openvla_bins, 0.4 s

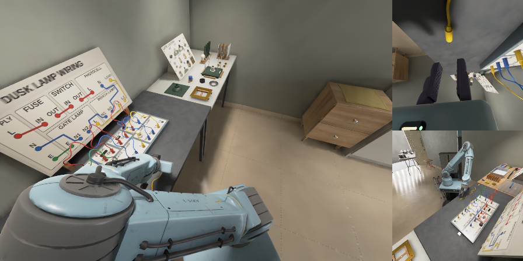R -169 156 660, 10 15 98, -98 -15 12, 27. Base. Camera 676, 0 -65 -76

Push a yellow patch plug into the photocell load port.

127 139 143 116 143 149 95 128 128 128
